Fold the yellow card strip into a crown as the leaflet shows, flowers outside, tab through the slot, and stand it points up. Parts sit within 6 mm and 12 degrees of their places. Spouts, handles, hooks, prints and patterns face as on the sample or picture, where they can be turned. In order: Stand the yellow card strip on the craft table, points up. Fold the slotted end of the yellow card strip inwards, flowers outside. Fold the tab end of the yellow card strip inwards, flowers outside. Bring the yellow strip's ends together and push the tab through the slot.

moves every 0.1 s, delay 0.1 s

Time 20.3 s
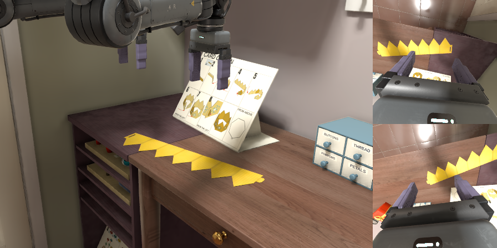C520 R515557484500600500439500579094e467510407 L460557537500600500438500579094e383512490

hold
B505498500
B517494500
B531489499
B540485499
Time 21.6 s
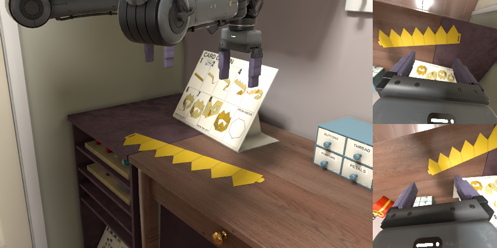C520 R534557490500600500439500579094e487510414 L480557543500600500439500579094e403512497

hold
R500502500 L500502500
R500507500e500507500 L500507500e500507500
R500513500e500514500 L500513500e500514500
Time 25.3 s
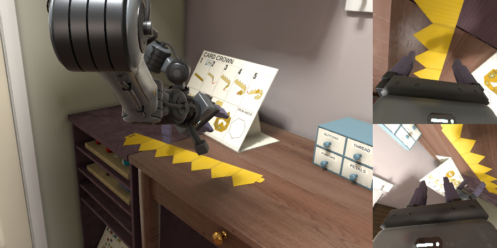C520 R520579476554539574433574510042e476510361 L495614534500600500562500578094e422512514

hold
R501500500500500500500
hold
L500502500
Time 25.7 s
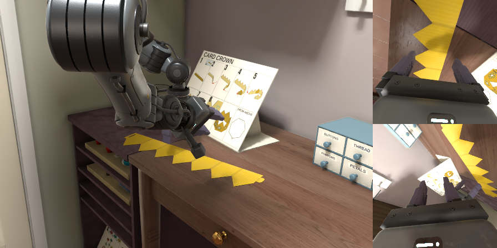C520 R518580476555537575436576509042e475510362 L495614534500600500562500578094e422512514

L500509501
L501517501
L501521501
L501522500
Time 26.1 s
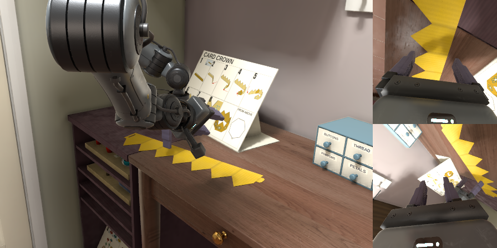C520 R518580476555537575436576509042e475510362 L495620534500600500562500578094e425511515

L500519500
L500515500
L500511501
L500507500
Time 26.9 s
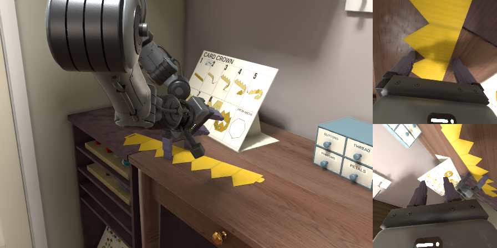C520 R518580476555537575436576509042e474510362 L496628535500600500562500578094e443503515

hold
hold
hold
hold
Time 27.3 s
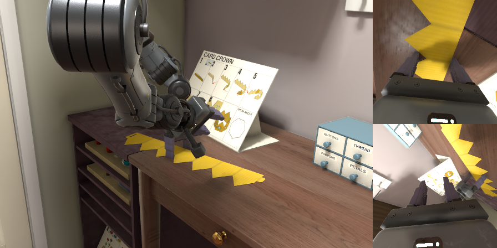C520 R518580476555537575436576509042e475510362 L496628535500600500562500578078e443503515

hold
R493504499499499497500 L499492499e476511507
R486508498497497493500 L498482496e458518511
R476512500496496490500 L496474484497503503500e464515505
R472515499495495487500 L499471470494506505500e479509496
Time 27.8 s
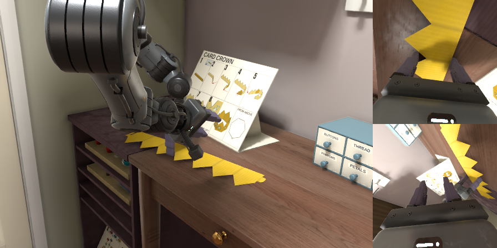C520 R515581475555536575439579506042e473511363 L496624534500600500562500578078e434507518

R469517499494495486500 L502472462493508507500e492505489
R467518500493495486500 L500475458492509508500e502503485
R465520501492495486500 L500478456491509508500
R464520500492495487500 L500482456491509509500
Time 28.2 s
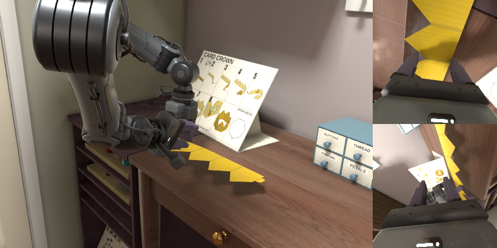C520 R502589475556531576457590495042e467512369 L496612519490599491570514570078e429510514

R467517500493496489500 L501485461493508508500
R474514500494497491500 L501487469494506506500
R485509501496498495500 L500493482496504504500
R495503501 L500498494
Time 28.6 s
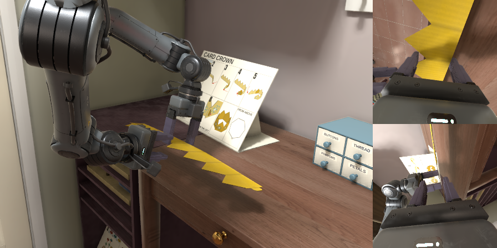C520 R488596475557530577474595482042e459514379 L496605502477596482575529560078e435509506

hold
hold
hold
hold
R507505511500501500483
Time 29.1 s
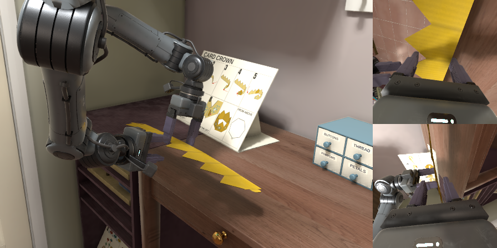C520 R486597476557530577476595481042e459514380 L496605500476595481575531558078e436509506

R515510522
R521511530
R522511529
R517509523
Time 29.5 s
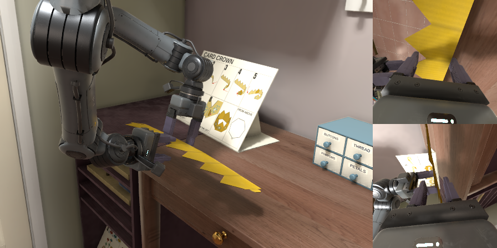C520 R492600484557530576476595481038e460515389 L496605501476595481575531558078e436509506

R512506516
R506504508
L500500500
hold
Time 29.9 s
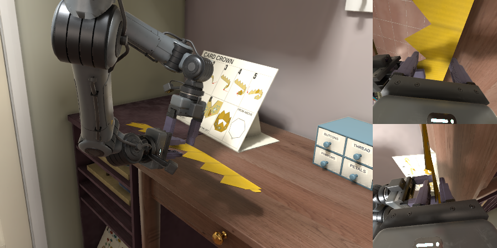C520 R498603491557530576475595481025e463516399 L496605501476595481575531558078e436509506

R500500499500500500475
hold
hold
hold
hold
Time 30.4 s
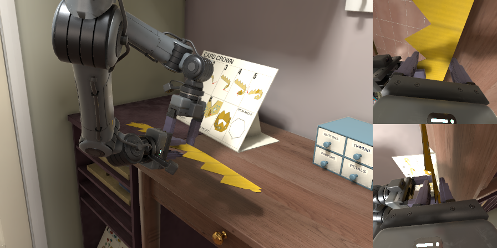C520 R498603491557530576475595481021e463516399 L496605501476595481575531558078e436509506

hold
hold
hold
L500500500500500500516
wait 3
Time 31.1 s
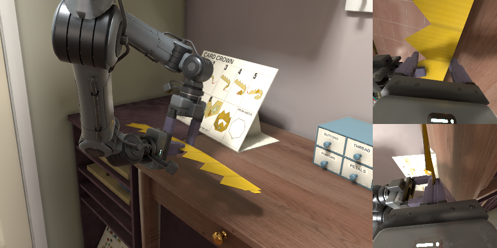C520 R498603491557530576475595481005e463516399 L496605501476595481575531558078e436509506

hold
hold
L500498500
R501501500499500502500 L503489502
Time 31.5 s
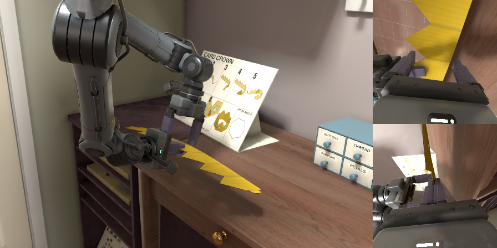C520 R498603491557530576475595481005e463516399 L496605501476595481575531558094e436509506

R502502500497500504500 L505481504
R504503500493500509500 L503479507502500500500
R505505500490500513500 L499481509505500501460
R505505499489500514500 L496487510507501501460
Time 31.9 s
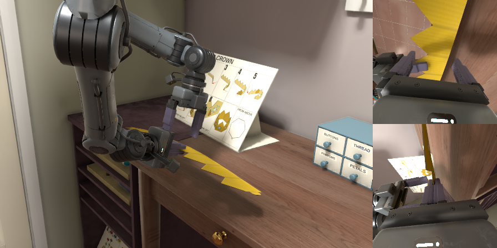C520 R499604491555538574468592476005e465516394 L497598503476595482575530559094e435509504

R505505500489500514500 L494491512508502501460
R505505500489500515500 L491494513509501502500
R505505500489499515500 L490496512510501502500
R506505499488499514500 L491497511510501501460
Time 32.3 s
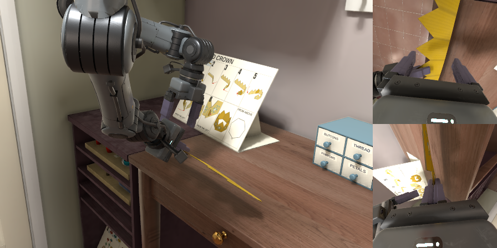C520 R501607491544561566449577462005e471516387 L494593508474596494576524561084e431511503

R506505499488500514500 L491498512509501501473
R506504500489500515500 L490499512509502502500
R505504499489500515500 L490501512510502502500
R505505499489500515500 L492502512510501501500
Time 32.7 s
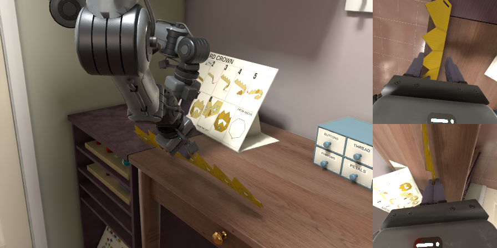C520 R503609491528580554435557450005e476517386 L490592513472596509577517562054e426512506

R505505500489500515500 L491502513509501501500
R505504500489500515500 L491503513509501501500
R506504499488500515500 L491504512510501501500
R505504499488499515500 L491505512510501502500
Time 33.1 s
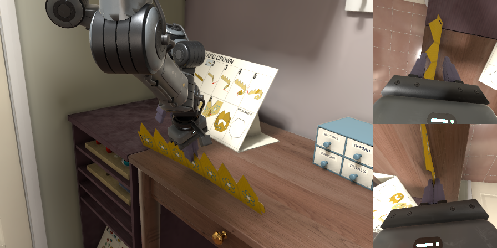C520 R506611490509592539425532443005e480517392 L486593518471593524578509562043e423512511

R505504500489499514500 L491505512509501502500
R504503499491500512500 L492505510508501501500
R502502499493500509500 L494504507506501501500
R501501499496500505500 L497502503
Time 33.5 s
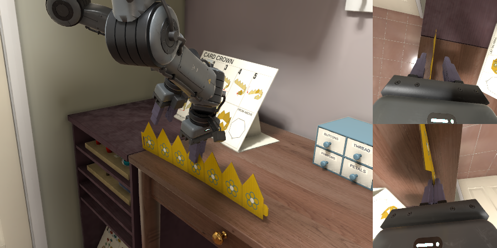C520 R508612490489596524421506439005e483516405 L482595523469588537579501562043e423511516

hold
hold
hold
L495511503500499499483
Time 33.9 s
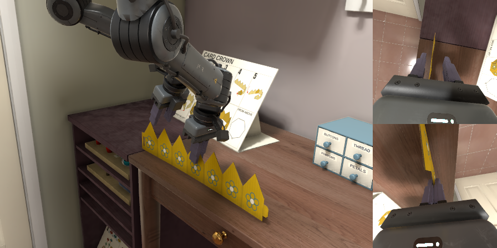C520 R508613490484597520421500439005e485516408 L481596524469587539579500562043e423511517

L490522507500497499500
L487529511
L488531513
L490525512
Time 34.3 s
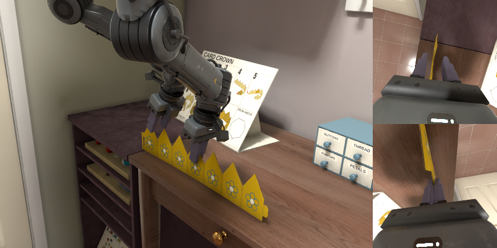C520 R508613490484597521421500439005e485516408 L478604527468587539577500564030e424510519

L494517509
L497509504
hold
hold
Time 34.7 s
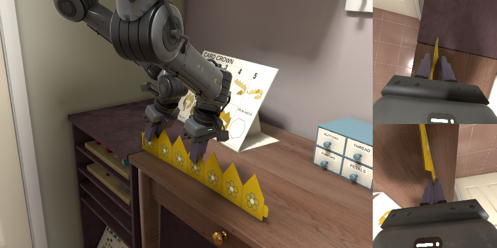C520 R508613490484597521421500439005e485516408 L475613531468587538577500564026e426509521

L500500500500500500474
hold
hold
hold
hold
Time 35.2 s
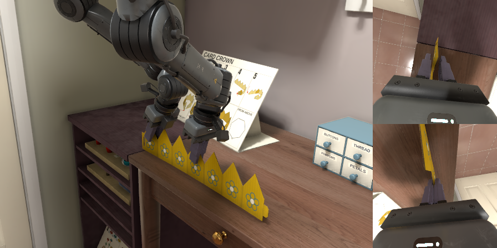C520 R508613490484597521421500439005e485516408 L475613531469587538577500564016e426509521

hold
hold
R499500501500498500500 L502500502500503500500
R498500501500495500500 L505500505500508500500
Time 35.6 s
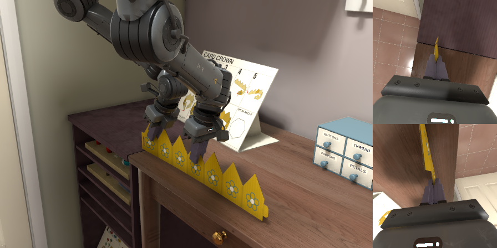C520 R508613490484597521421500439005e485516408 L475613531469587538577500564004e426509521

R498500502500493500500 L509499508500513500500
R497500502500492500500 L511499509500516500500
R497500502500492500500 L513500510500517500500
R497500501499491500500 L513500509500518500500
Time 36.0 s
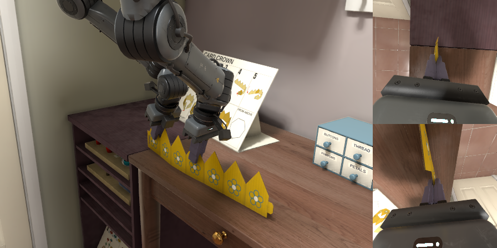C520 R507613490482597519427500432005e486516409 L478613534476587544587500549004e428507524

R497500502499491500500 L514499507500518500500
R497500502500492500500 L514499507500518500500
R497500501500492500500 L514500506500518500500
R497500501500492500500 L514500504500517500500
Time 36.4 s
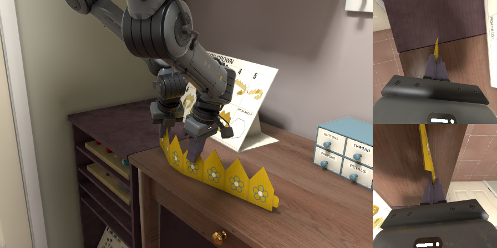C520 R506612491480597517437500423005e489515411 L484612538489587549597500523004e430504529

R498500502500492500500 L515500503500517500500
R498500502500492500500 L517500503500518500500
R497500502499493500500 L517499502500518500500
R497500502500493500500 L517499500500518500500
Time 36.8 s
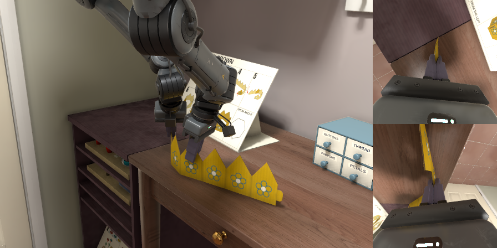C520 R505613492478597514447500415005e491514414 L491613539502587550600500496004e434500533

R497500501500493500500 L518500499500518500500
R498500501499493500500 L518500497500518500500
R498500502499493500500 L516500497500517500500
R497500502500493500500 L514499496500517500500
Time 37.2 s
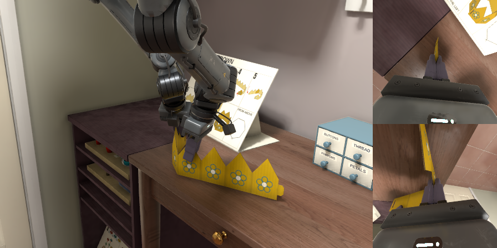C520 R504613492477597511456500410005e493513416 L499613539516587548595500468004e438497535

R496500501500492500500 L511500494499518500500
R496500501499492500500 L507500493499518500500
R496500503500492500500 L497499493500516500500
R495500502500491500500 L486499492500514500500
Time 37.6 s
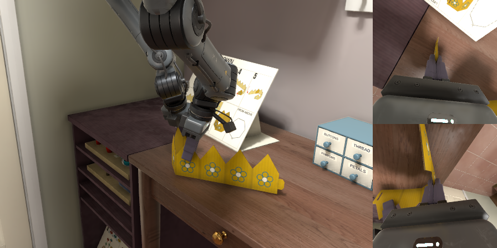C520 R502612493475597508467500406005e494512419 L504613536528587541583500444004e440493538

R494501501499492500500 L477501490499511500500
R495501502500493500500 L472501491499510500500
R496500502500494500500 L473500493500512500500
R498500502500495500500 L476500495500515500500e488492516
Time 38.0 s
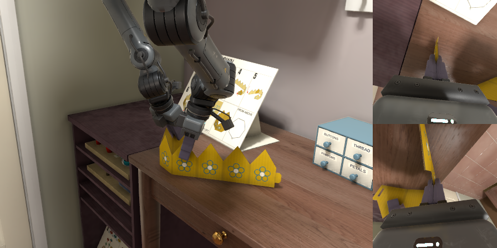C520 R500613494474596505479500402005e496511422 L495613532535587535571500430004e436490545

R499500502500496500500 L479500496500517500500e486494515
R498500502500497500500 L481500496500517500500e486495513
R498500502500498500500 L482500495500513500500e485497510
R498500502 L483500497e483501507
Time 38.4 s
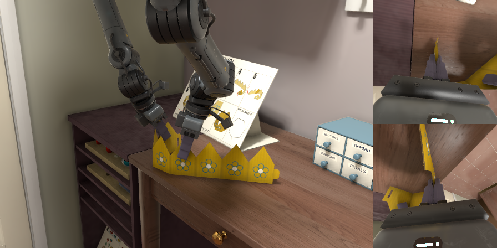C520 R499613495474596504485500401005e496510424 L485612530543587526552500414004e431487551

R499500503500501499500 L488500501500498500500e481505503
R499501503500503500500 L494500506500491500500e481507500
R501501503499508500500 L500501512499486500500
R502501503499512499500 L505502517500483500500
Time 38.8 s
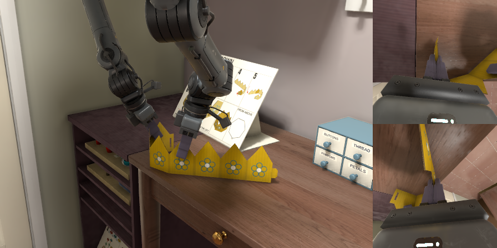C520 R498613496474596504484500401005e496510425 L480612531542587526553500415004e423489553

R501502503500513500500 L507501519500481500500
R501502503500513500500 L507501517500480500500
R502502504500513499500 L508501516500481500500
R501502503500512500500 L508501513500482500500
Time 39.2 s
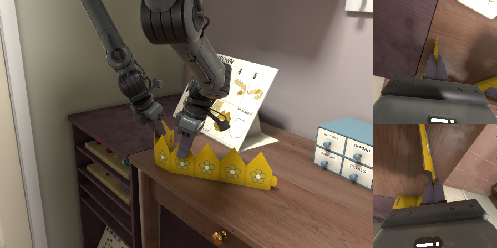C520 R499613498475596509466500406005e494511423 L482613539533587537574500433004e421492550

R501501501500509500500 L507501509500485500500
R501500501500505500538 L505500506500489500538
R501500501500503500500
R500500501
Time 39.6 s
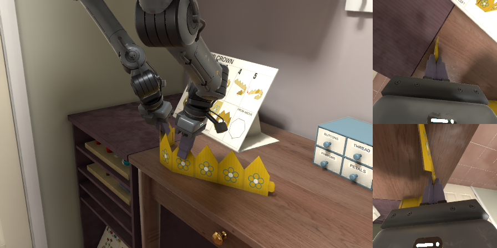C520 R499614499477596512453500412005e492512421 L485614543524587543588500452004e421496546

L500500500500500500500
hold
hold
hold
